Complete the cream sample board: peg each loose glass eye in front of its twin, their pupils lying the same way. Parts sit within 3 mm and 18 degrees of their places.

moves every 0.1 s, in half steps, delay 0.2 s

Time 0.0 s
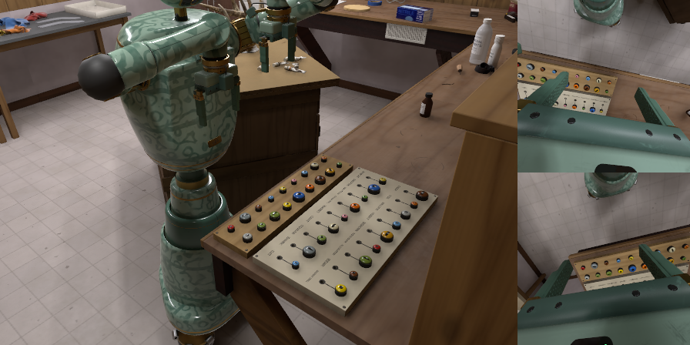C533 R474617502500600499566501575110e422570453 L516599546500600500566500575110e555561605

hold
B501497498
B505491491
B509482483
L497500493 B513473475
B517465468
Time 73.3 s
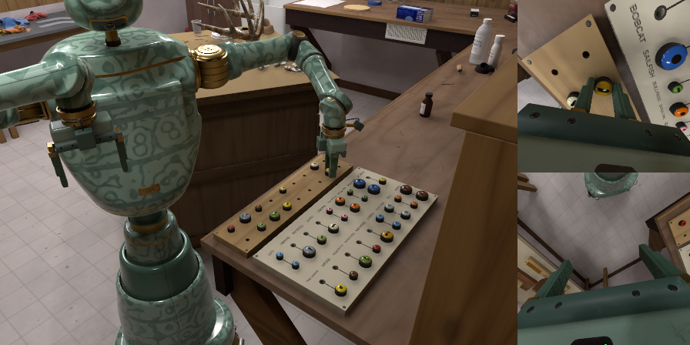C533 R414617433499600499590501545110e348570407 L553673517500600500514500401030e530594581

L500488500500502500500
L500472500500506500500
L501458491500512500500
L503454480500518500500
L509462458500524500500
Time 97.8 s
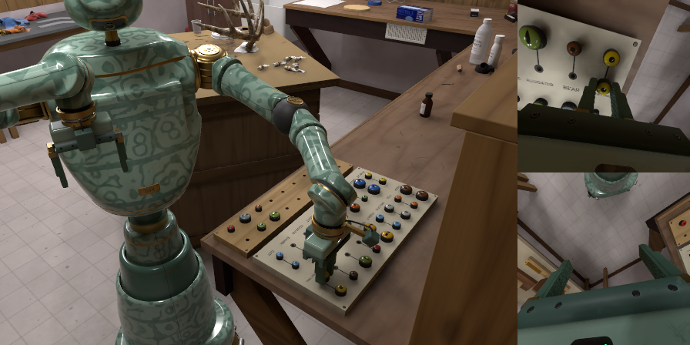C533 R414618433499600499590501545110e348570407 L534671409500600500436500423023e520607480

hold
L498496501
L498490501
L501490502
hold
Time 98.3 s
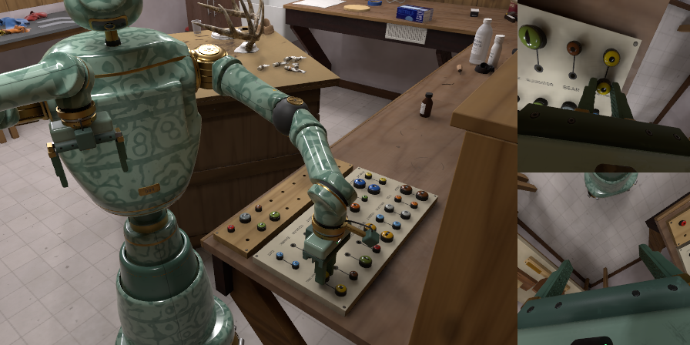C533 R414618433499600499590501545110e348570407 L534671409499600500436500423023e520607480

hold
hold
L498498501
L496500501
L499502503
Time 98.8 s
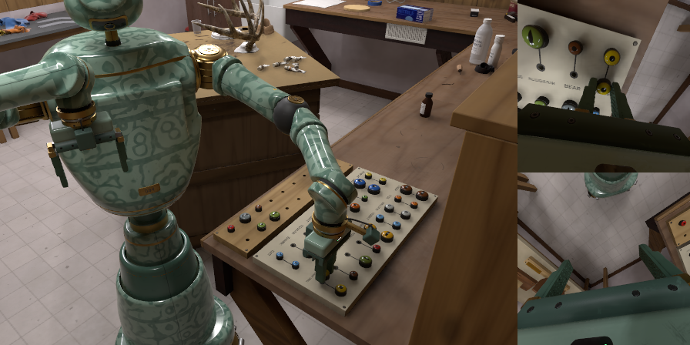C533 R414617433499600499590501545110e348570407 L534670409499600500436500423023e521606480

L499508503
L500510500
L500510500
L499510503
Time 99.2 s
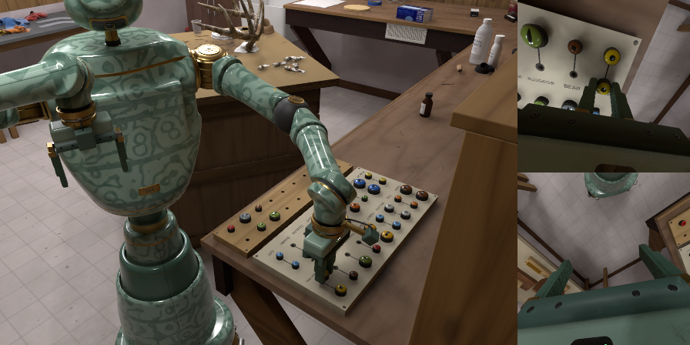C533 R414617433499600499590501545110e348570407 L533671409500600500436500423023e521607480

L501514502
L503512501
L501506502
hold
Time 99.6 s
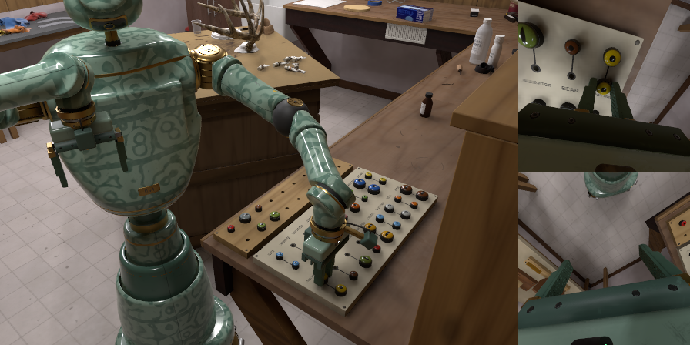C533 R414618433499600499590501545110e348570407 L533673409499600500436499423023e520608480

hold
L501500502500500500510
hold
hold
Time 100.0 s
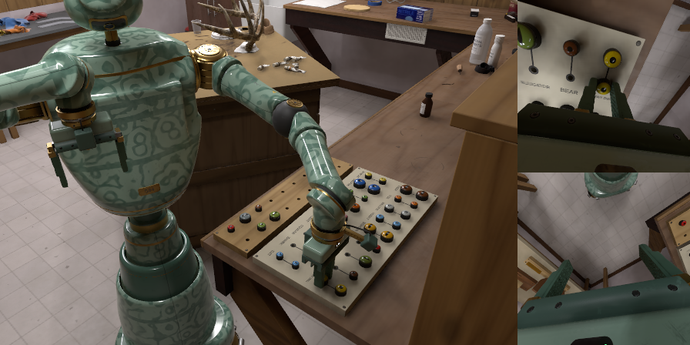C533 R414617433499600499590501545110e348570407 L533674409499600500436499423023e520609480

hold
L500494500
L500484500
L496472501
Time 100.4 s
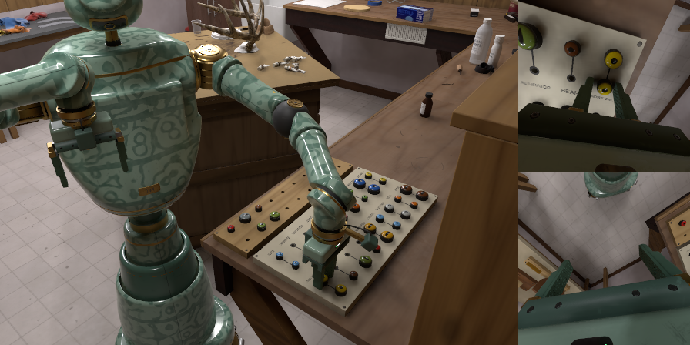C533 R414618433499600499590501545110e348570407 L533674409499600500436499423033e520609480

L487466510
L476466522
L461472537502500499500
L442482550
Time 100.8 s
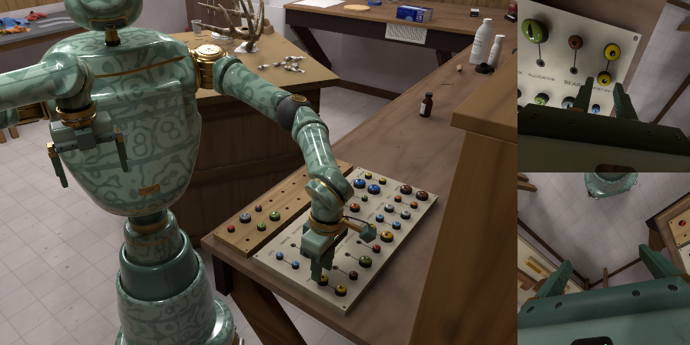C533 R414618433499600499590501545110e348570407 L532668410500600500436499423033e522606482

L429492560
L423498567
L422500569
L420502570
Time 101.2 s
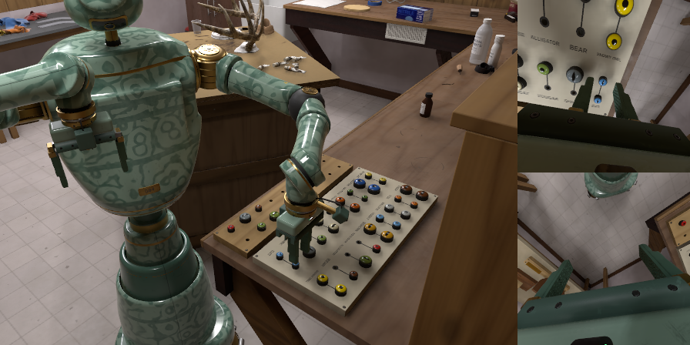C533 R414618433499600499590501545110e348570407 L519665421500600500436500423033e531606492

L419500568
L419502568502500499500
L419502568
L420502565
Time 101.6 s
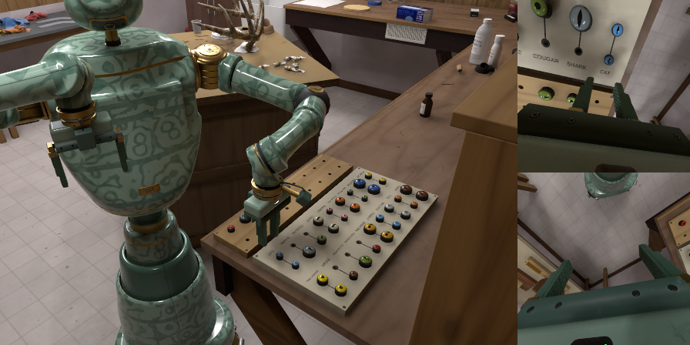C533 R414618433499600499590501545110e348570407 L504665434500600499436499423033e535608500

L427508561e496526506
L437518553
L453528540
L471532524
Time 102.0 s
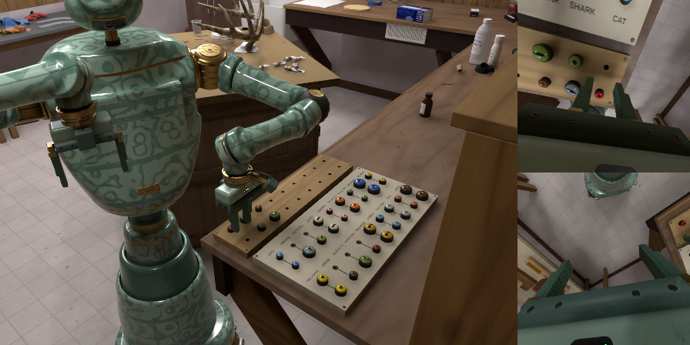C533 R414617433499600499590501545110e348570407 L486666449500600499436500423033e535612502

L485530512
L495524504
hold
L500504500
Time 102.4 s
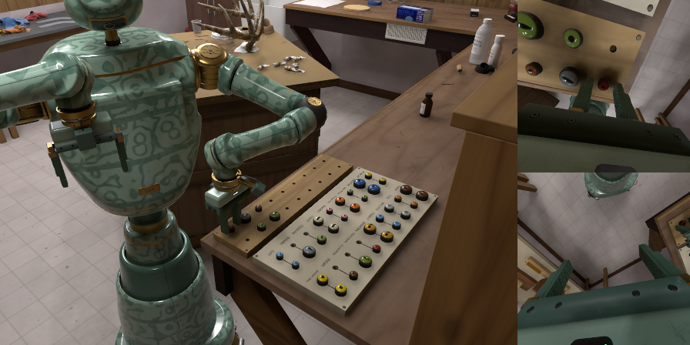C533 R414618433499600499590501545110e348570407 L481672453500600500436500423033e534617503

L500500500
hold
L501498502500502500467
hold
L500500500500500500500
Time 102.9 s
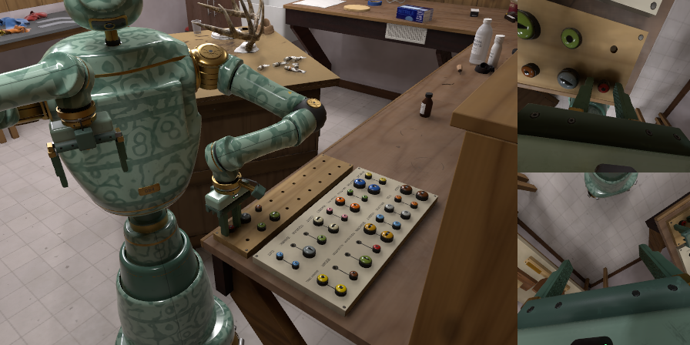C533 R414617433499600499590501545110e348570407 L480674453500600500436500423033e534618503

hold
L498498501
hold
hold
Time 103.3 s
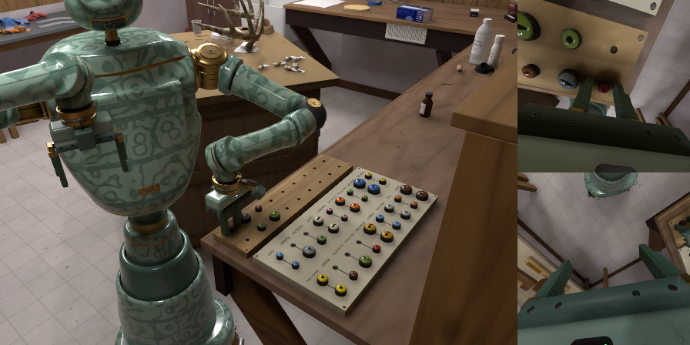C533 R414618433499600499590501545110e348570407 L481674453500600500435500424020e534618503

hold
L500496500
L500482500
L503466501
L513456499
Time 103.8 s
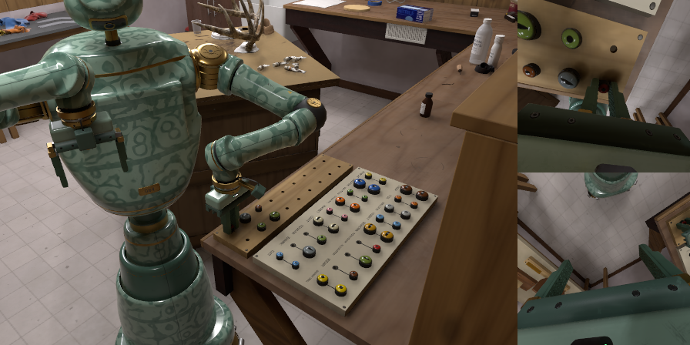C533 R414618433499600499590501545110e348570407 L480673453500600500435500424017e534618503

L528456495
L553466492
L575476488
L589488485
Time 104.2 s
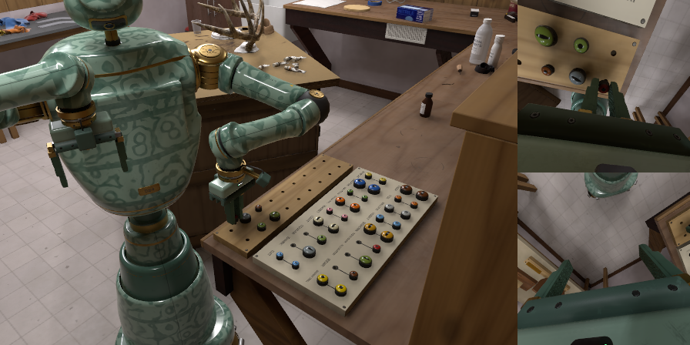C533 R414617433499600499590501545110e348570407 L485664453500600500435500424017e536613504

L597496484
L601498484
L601498484
L600498482
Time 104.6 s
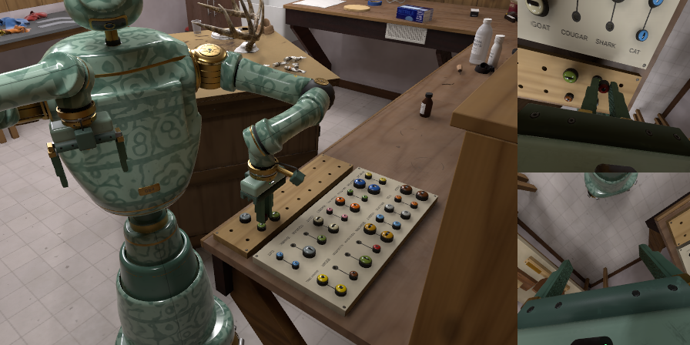C533 R414618433499600499590501545110e348570407 L505662449500600500435500424017e540608512

L599498483498500501500
L600498482
L600498482
L600500482
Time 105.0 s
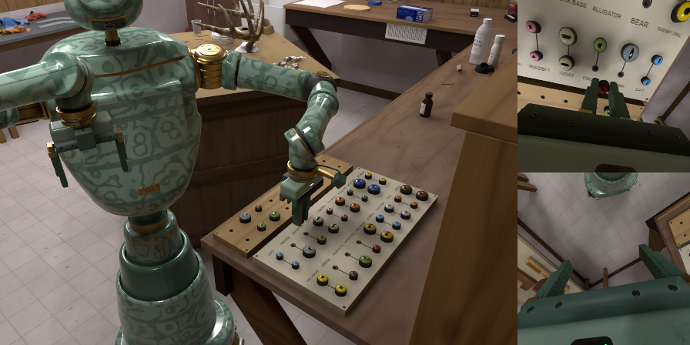C533 R414618433499600499590501545110e348570407 L527662445499600500435500424017e542605516

L597500484
L590506484
L578514487
L556524489
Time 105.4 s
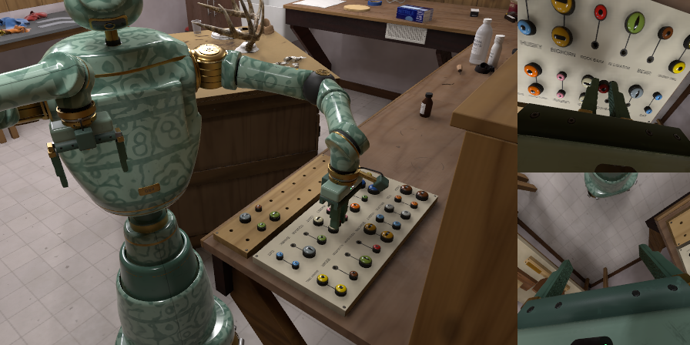C533 R414617433499600499590501545110e348570407 L548662442499600500435500424017e542603515

L536530492
L516528496
L502522499
hold
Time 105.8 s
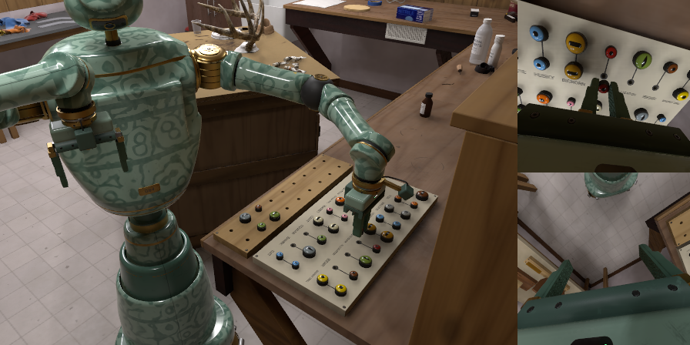C533 R414618433499600499590501545110e348570407 L560668440499600501435500424017e540604510

hold
L500500500
hold
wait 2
L500500500
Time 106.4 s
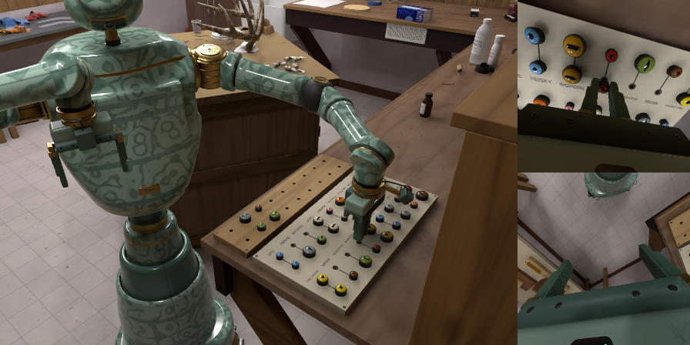C533 R414618433499600499590501545110e348570407 L560670440500600500435500424017e539606509

L502504499
L502508499
L500510500
L500510500
L498512501
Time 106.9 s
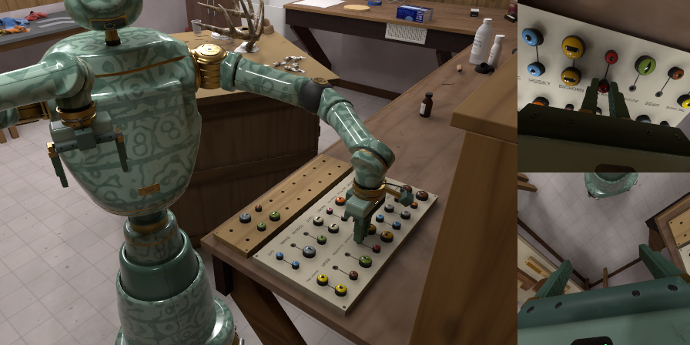C533 R414618433499600499590501545110e348570407 L560671440500600501435500424017e539606508

L500516500
L502500499
L500500500
hold
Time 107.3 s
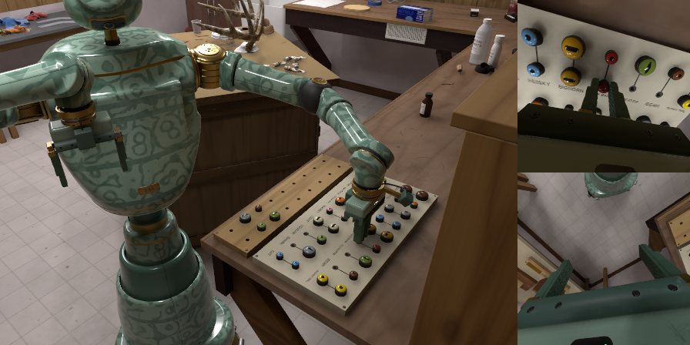C533 R414617433499600499590501545110e348570407 L560671440500600500435500424017e539607508

hold
hold
hold
L499496503
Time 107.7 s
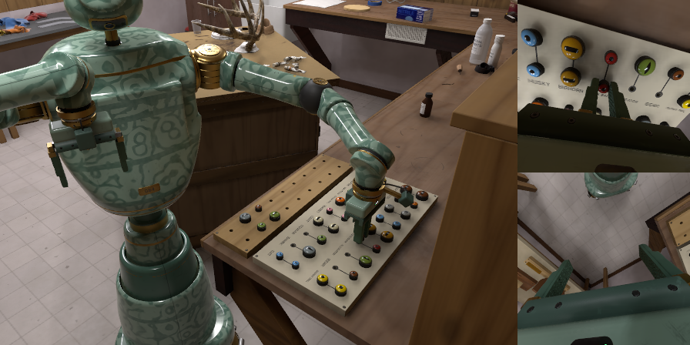C533 R414617433499600499590501544110e348570407 L560671439500600500435500424017e539606508

L499492503
L500492500
hold
hold
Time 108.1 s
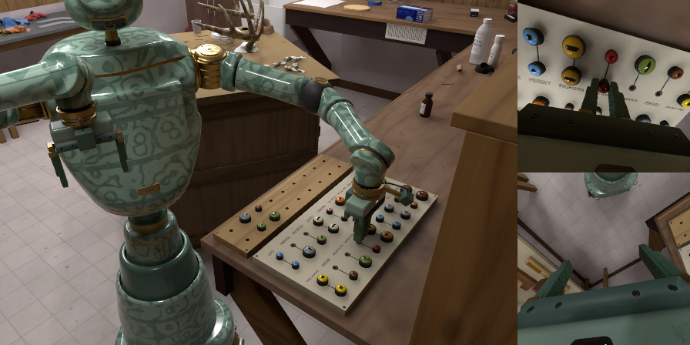C533 R414617433499600499590501545110e348570407 L560670440500600500435500424017e539606509

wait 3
L498500501
L498506501
L499510503
L501510502
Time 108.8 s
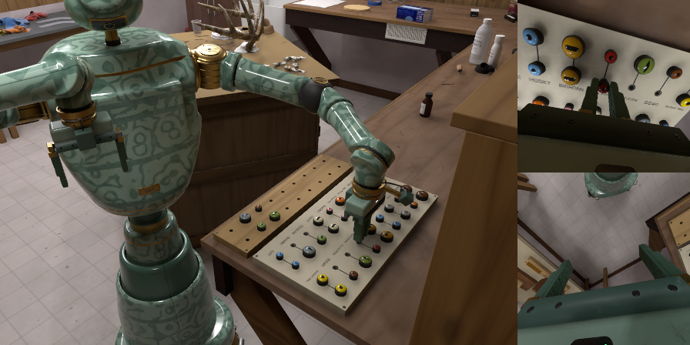C533 R414617433499600499590501545110e348570407 L560670440500600500435500424017e539606508

L500510500
L500512500
L500510500
hold
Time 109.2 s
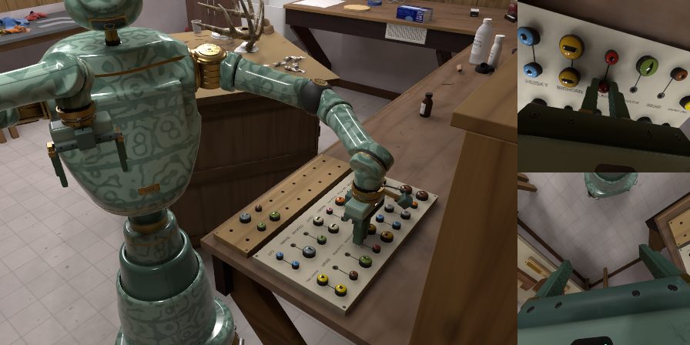C533 R414617433499600499590501545110e348570407 L559673440500600500435500424017e539607508

hold
L500500500500500500526
hold
hold
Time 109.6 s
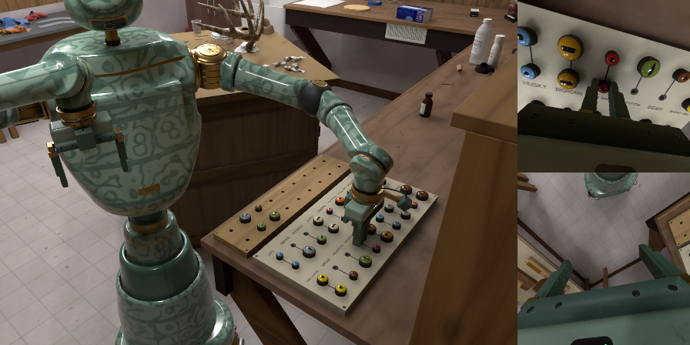C533 R414617433499600499590501545110e348570407 L559674440500600500435500424017e539608508

hold
hold
L500490500499496498500
L500478500500492500500
L495466504500486500500
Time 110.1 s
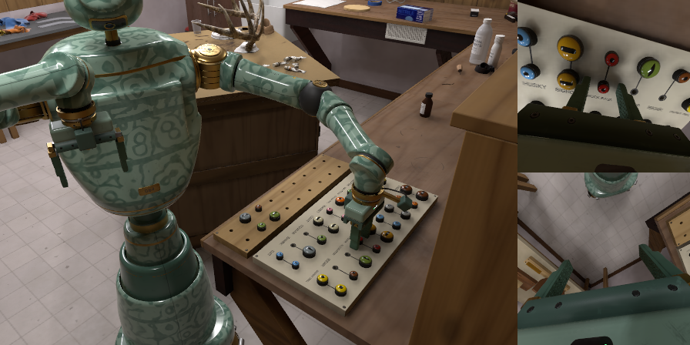C533 R414617433499600499590501545110e348570407 L560674440500600501436500424043e539608508

L490462508500478500500
L479466512500470500500
L466476518501464502500
L457486523500462500500
